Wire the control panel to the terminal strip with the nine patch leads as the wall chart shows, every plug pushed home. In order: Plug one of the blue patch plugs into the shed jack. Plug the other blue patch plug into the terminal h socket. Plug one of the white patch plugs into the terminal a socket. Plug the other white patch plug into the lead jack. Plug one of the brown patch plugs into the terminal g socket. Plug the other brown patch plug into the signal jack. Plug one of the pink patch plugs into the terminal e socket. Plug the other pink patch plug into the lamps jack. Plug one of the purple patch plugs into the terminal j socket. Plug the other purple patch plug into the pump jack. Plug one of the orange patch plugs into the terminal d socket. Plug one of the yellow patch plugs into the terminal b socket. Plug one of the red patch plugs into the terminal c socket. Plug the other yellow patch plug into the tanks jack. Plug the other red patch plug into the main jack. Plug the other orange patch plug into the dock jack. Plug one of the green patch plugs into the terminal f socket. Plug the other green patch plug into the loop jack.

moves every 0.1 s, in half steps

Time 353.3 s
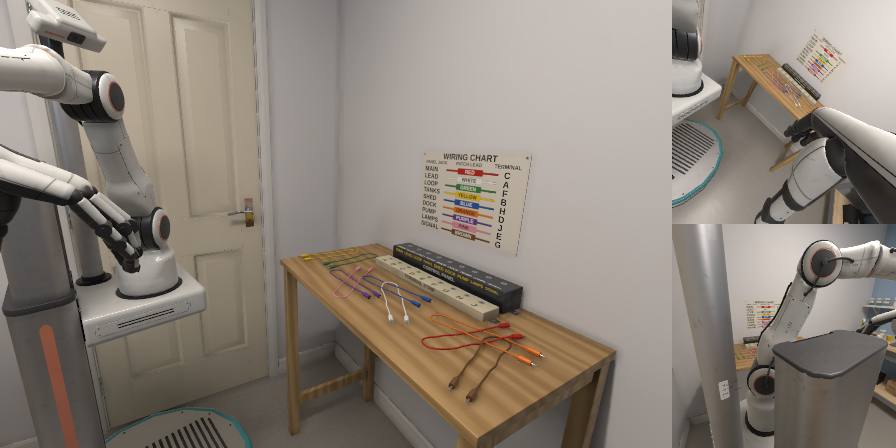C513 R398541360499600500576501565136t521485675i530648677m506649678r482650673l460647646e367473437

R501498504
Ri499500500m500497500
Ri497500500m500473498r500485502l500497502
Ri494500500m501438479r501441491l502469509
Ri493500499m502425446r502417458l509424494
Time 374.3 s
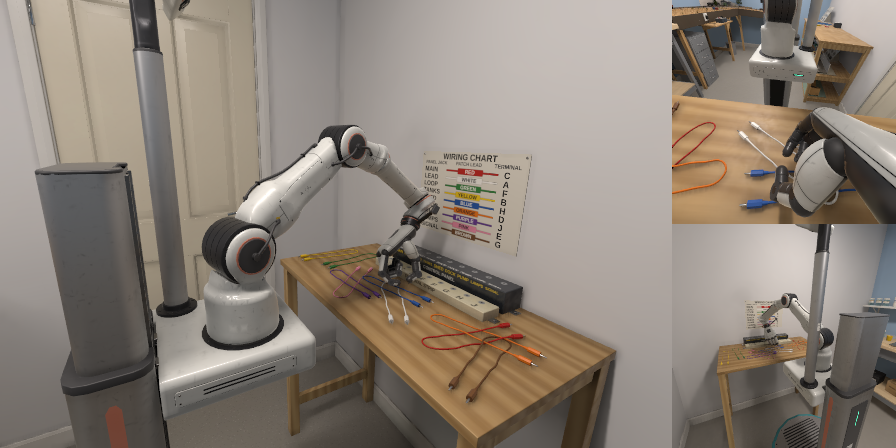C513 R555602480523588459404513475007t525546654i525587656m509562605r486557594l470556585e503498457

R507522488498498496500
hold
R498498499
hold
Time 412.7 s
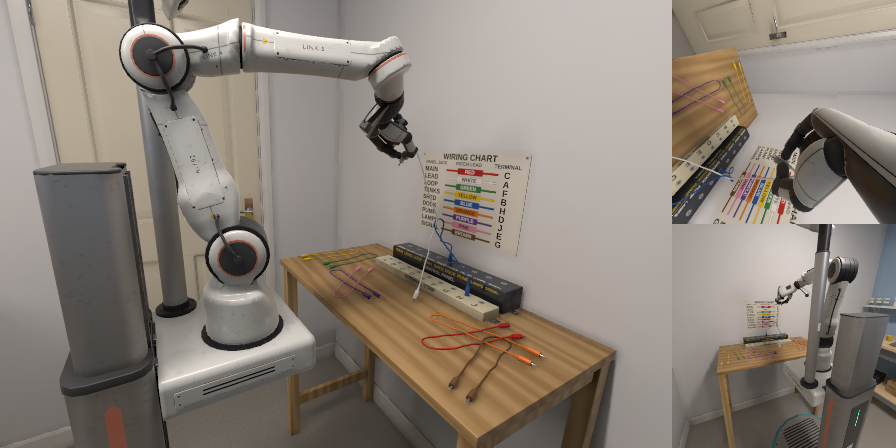C513 R547502476568565534454502589000t525553655i526580657m509564590r486561580l469559573e423464401

R508416519515500479500t501505498i501494497m500500499
R512418523514498480500t501506497m500500499
R512416526513498482500t501507497i501493496r500501499
R510416522509498489500t500508496i501492495
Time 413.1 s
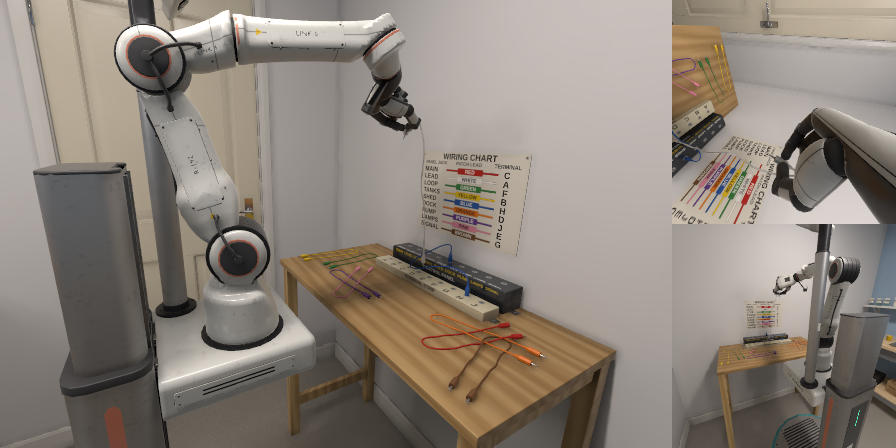C513 R550483481576552540453500588000t525553655i526580656m509564589r485561580l469559573e422464400

R507414516504498493500
R505412510l500500499
R502410504t501508496
R502416501
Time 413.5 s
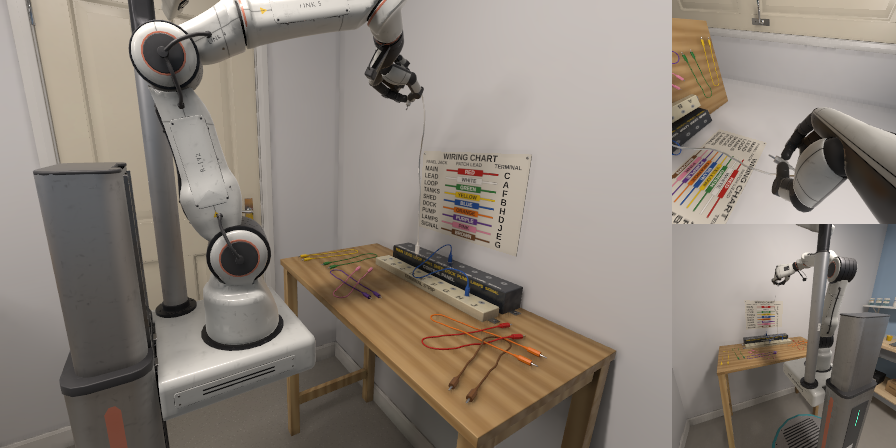C513 R551464483576550541453500588000t525553655i526580656m509564589r485561579l468559572e427463400

R501424498
R501442498
R501458498
R501478498
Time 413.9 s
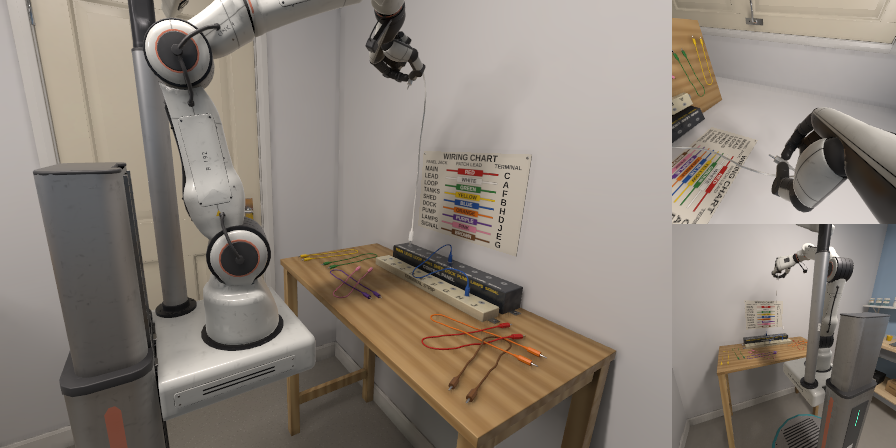C513 R551453483576550541453500588000t525553655i526580656m509564589r485561579l468559572e432461402

R501492498t500506498i501494497m500500499
Rt500503499i501496498
Rm500500501r500500501l501500501
hold
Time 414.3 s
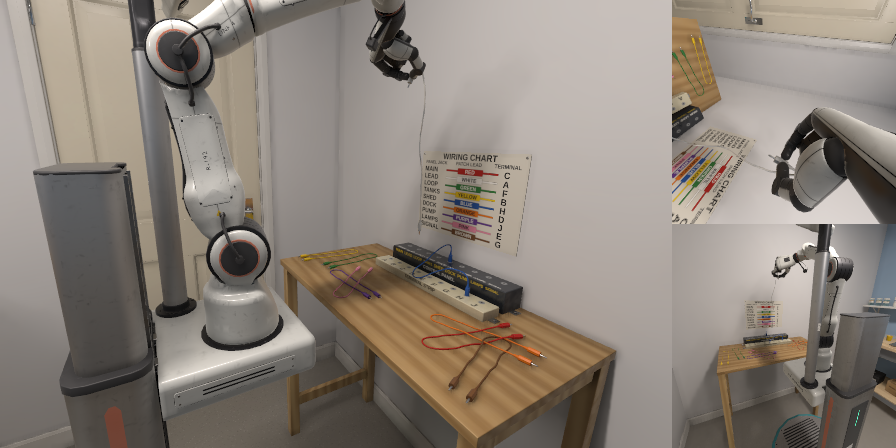C513 R551452483576550541453500588000t525553655i526580656m509564589r486561580l468559572e432461402

Rm500500502r500499501l501500502
hold
hold
hold
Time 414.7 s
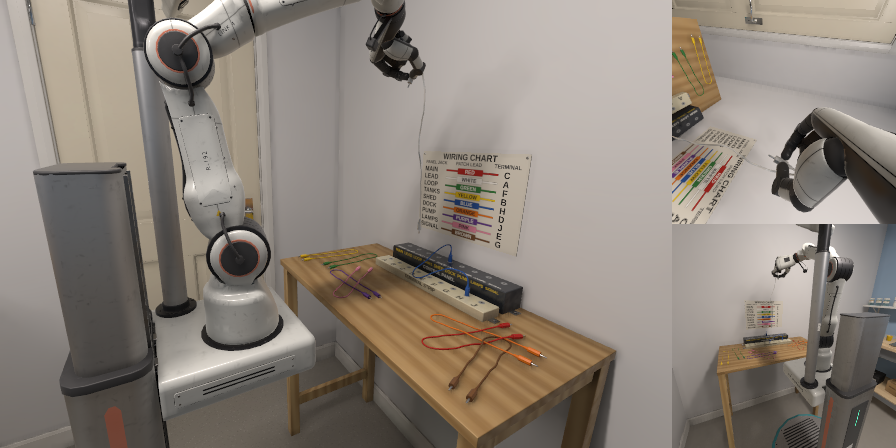C513 R551452483577550541453500588000t525553655i526580656m509564591r486560581l469559574e432461402

hold
hold
hold
hold
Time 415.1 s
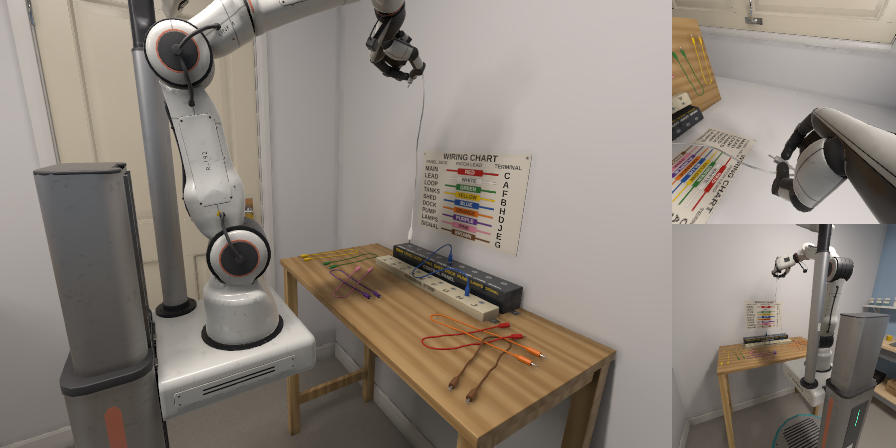C513 R551452483577550541453500588000t525553655i526580656m509564591r486560581l469559574e432461402

hold
hold
hold
hold
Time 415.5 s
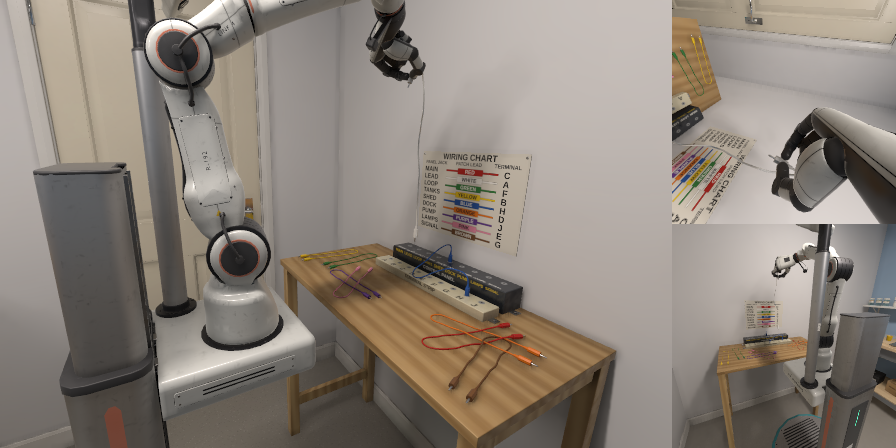C513 R551452483577550541453500588000t525553655i526580656m509564591r486560581l469559574e432461402

hold
hold
hold
hold
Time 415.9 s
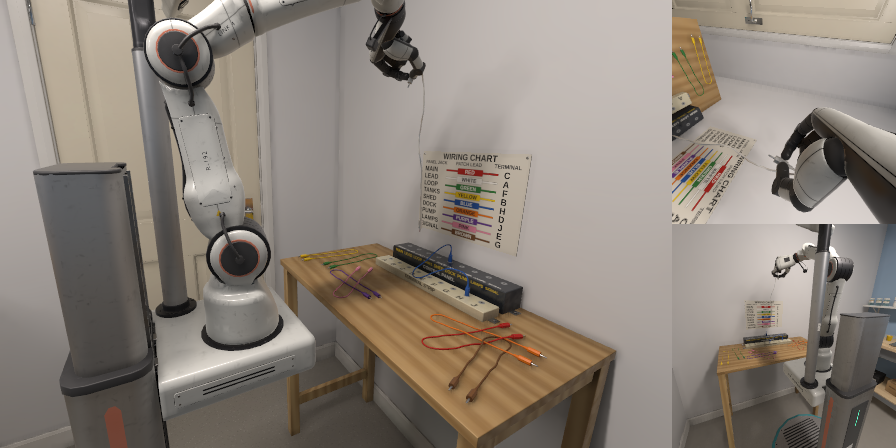C513 R551452483577550541453500588000t525553655i526580656m509564591r486560581l469559574e432461402

hold
hold
hold
hold
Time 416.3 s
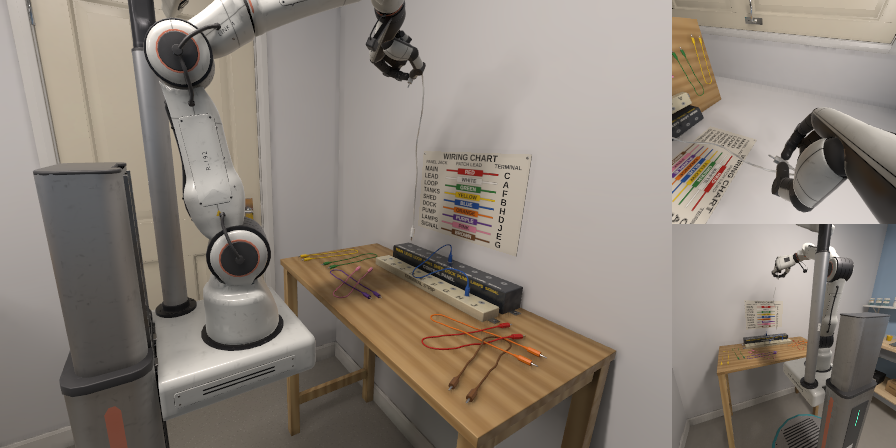C513 R551452483577550541453500588000t525553655i526580656m509564591r486560581l469559574e432461402

hold
hold
hold
hold
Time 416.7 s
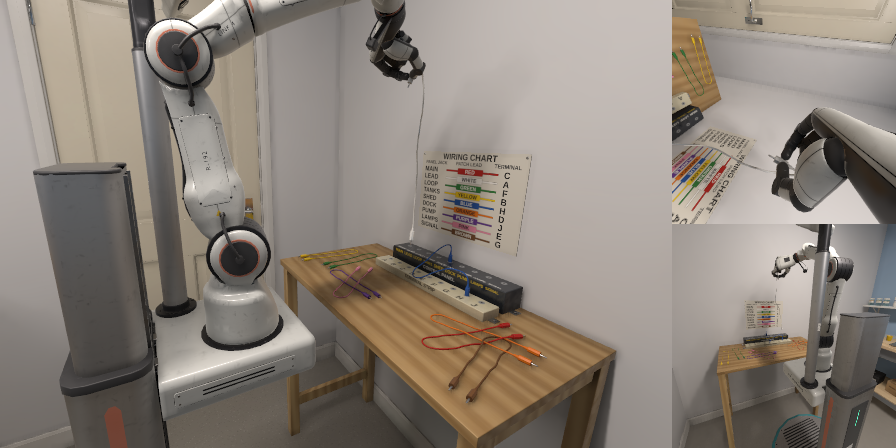C513 R551452483577550541453500588000t525553655i526580656m509564591r486560581l469559574e432461402

hold
hold
hold
hold
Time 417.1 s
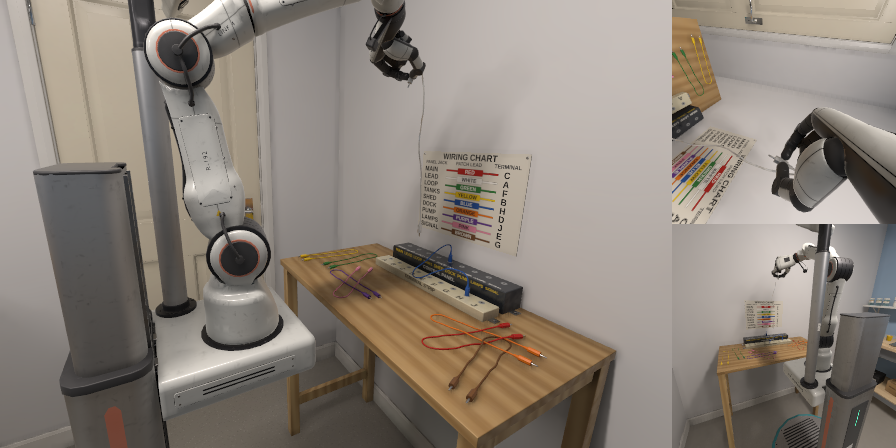C513 R551452483577550541453500588000t525553655i526580656m509564591r486560581l469559574e432461402

hold
R492516493
R482536487
R472552481503500502500
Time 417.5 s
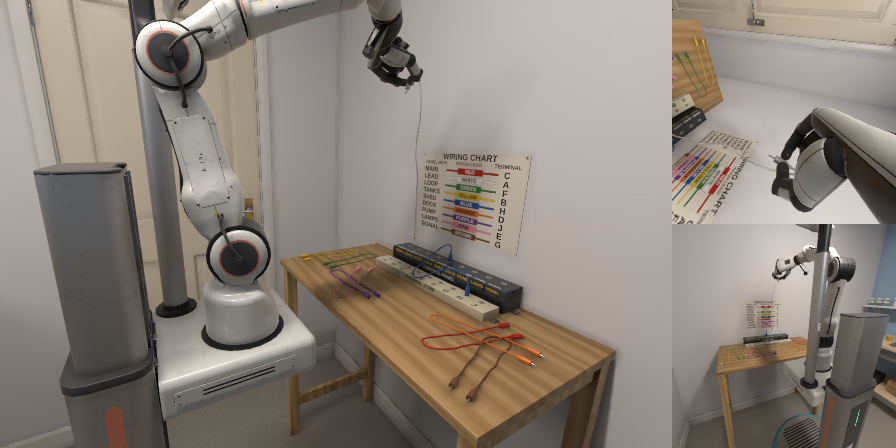C513 R549457482577550541453500588000t525553655i526580656m509564591r486560581l469559574e429462401

R466566479504502505500t500504498i501495497l501500500
R462586477505502508500t500505498i501494497m500500499r500501499l501500499
R462600477507502509500t500506497i501493496
R466610482509502508500
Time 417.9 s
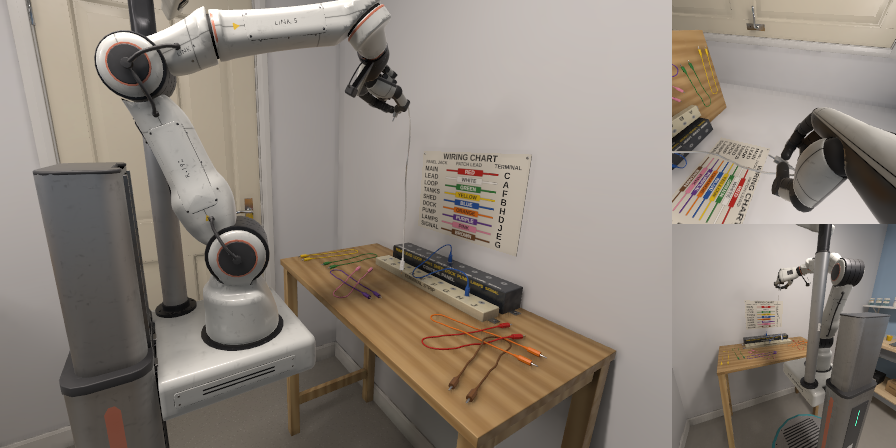C513 R540477477575551543454493589000t525553655i526580656m509564590r486561580l469559573e415467399

R473612491512500507500t501507496i502492495m500500499
R482614503513500505500t501508496
R490616517515500507500r500500499
R500602539515496507500t500508497
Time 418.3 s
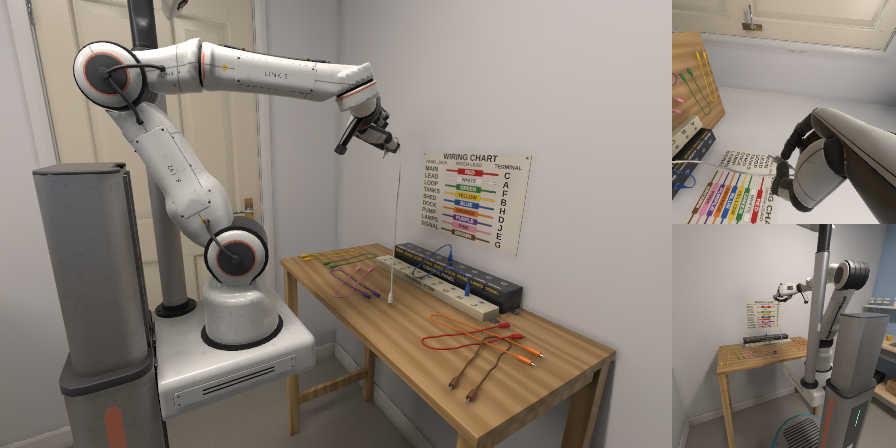C513 R536502480573548549455481587000t525553655i527580656m509564589r486561580l469559573e407471398

R508590561513492505500
R516574582511490504500
R521562594511488502500
R522556599509490496500
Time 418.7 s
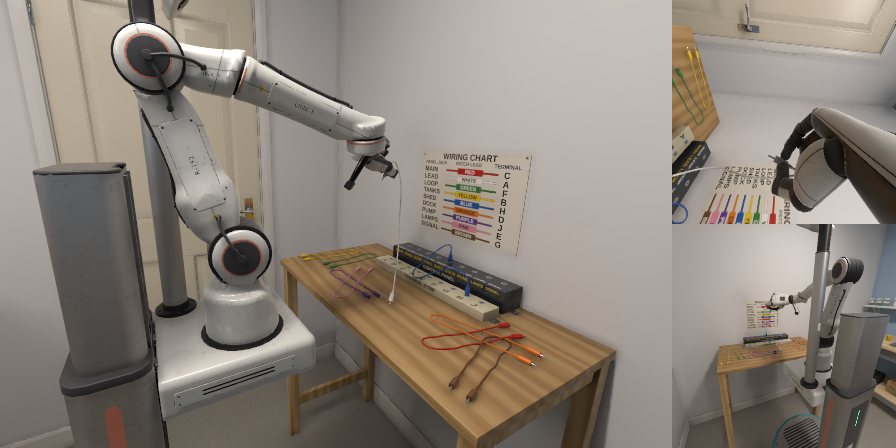C513 R540518499568546557449473582000t525553655i527580656m509564589r486561580l469559573e422464397

R523556598508494495500
R521564594505498496500
R519570589503500495500
R517578585499502495500
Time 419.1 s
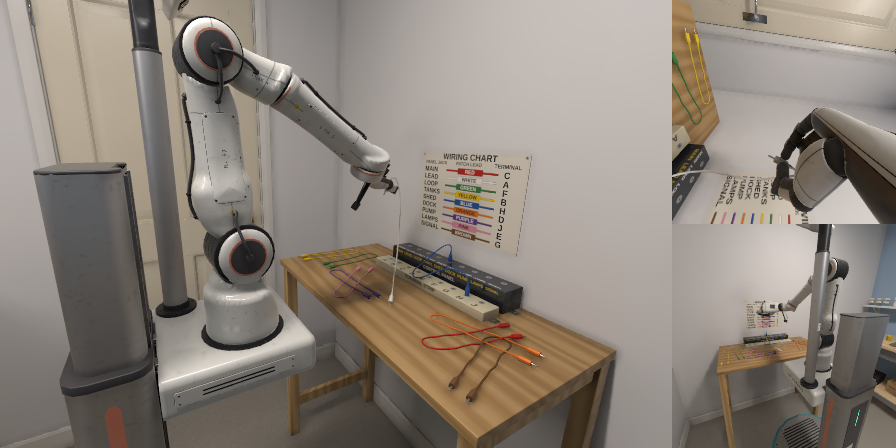C513 R544533519569543558448473581000t525553655i527580656m509564589r486561580l469559573e443460403

R517584580494502494500
R514588574490502494500
R513590571490504494500
R513590568488504493500
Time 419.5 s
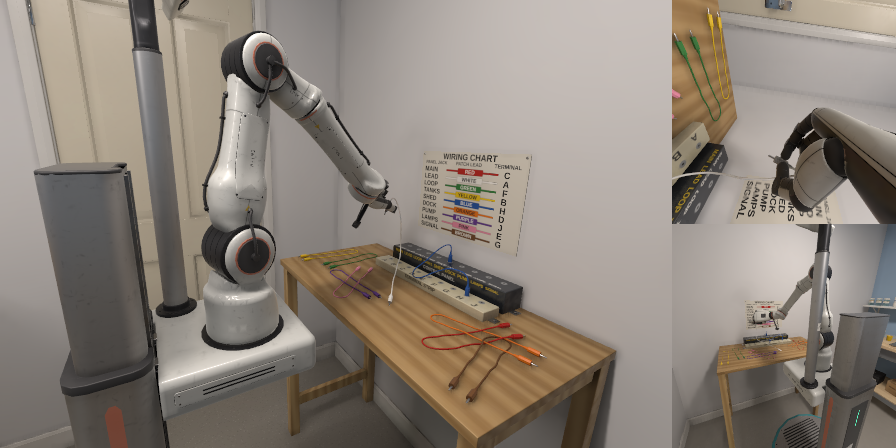C513 R548553535573545552450483585000t525553655i527580656m509564589r486561580l469559573e460461417

R514594567485502493500
R515592565487500495500
R517594564486500496500
R521592562488502497500
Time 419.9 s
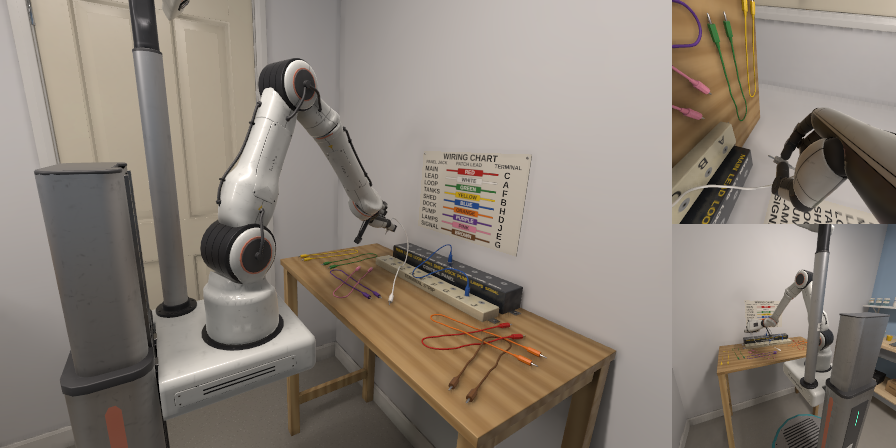C513 R552574549575548545452495587000t525553655i527580656m509564589r486561580l469559573e473467434

R524586554490500497500
R524578538492500498500
R523562521
R515546509500500500500
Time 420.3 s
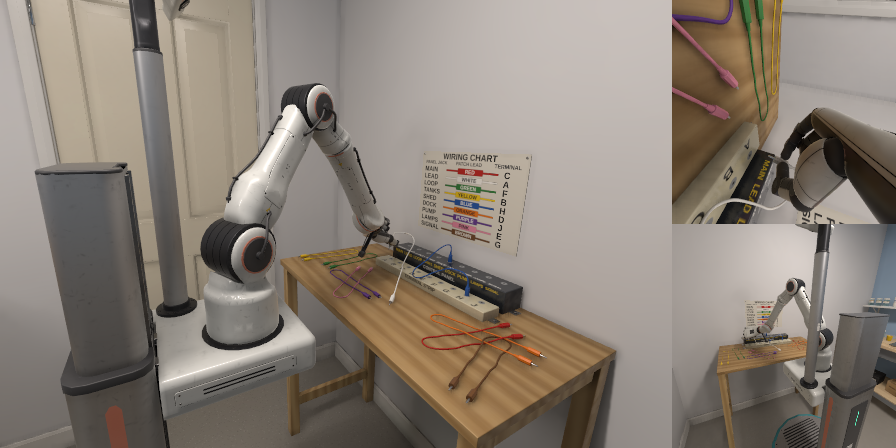C513 R557591555576550541453500588000t525553655i527580656m509564589r486561580l469559573e482476448

R507534504
R502516501
R498504499t501506498l500501499
Rt501505498i501493496
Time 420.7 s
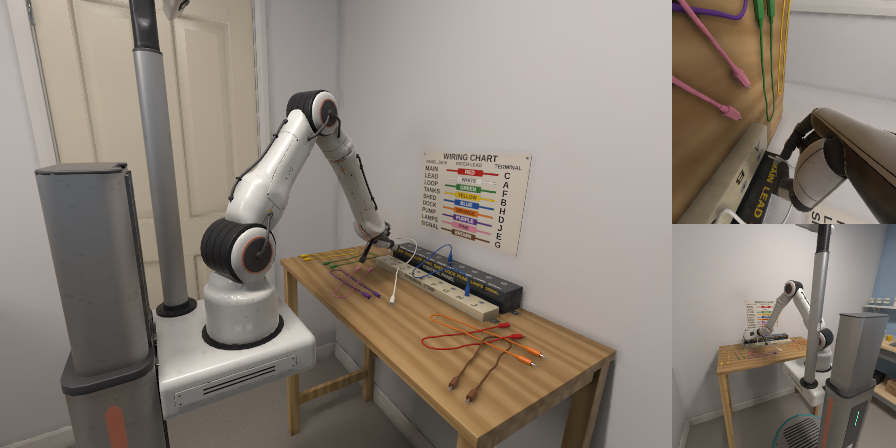C513 R558595556576550541452500588000t525553655i527579656m509564589r486561579l469560572e485479450

Rt500503499i500496498
Rm500500501r499500501l501499501
hold
Rm500500502l501499502
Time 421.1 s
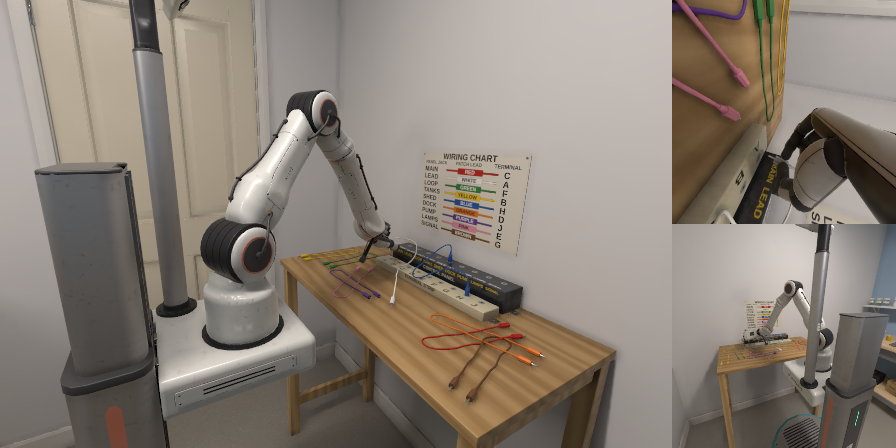C513 R558595556576550541452500588000t525553655i526580656m509564590r485561580l469559573e485479450

R502494497
hold
R499496497
hold
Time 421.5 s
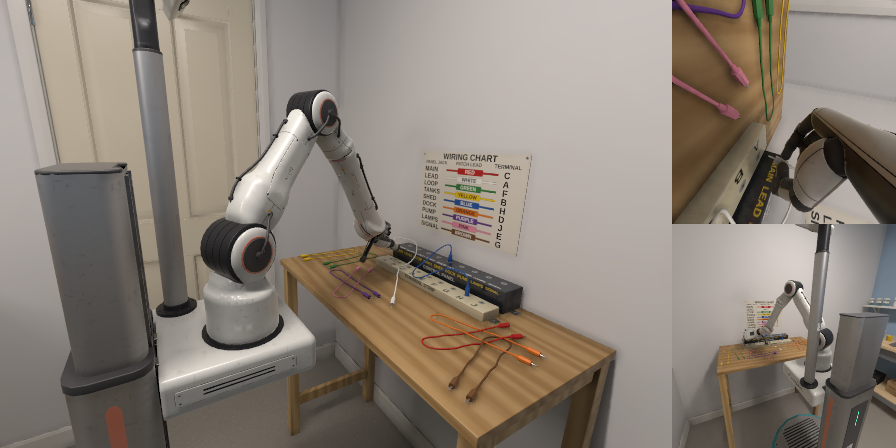C513 R558594556576550541452500588000t525553655i526580656m509564591r485561581l469559574e485479450

hold
hold
hold
hold
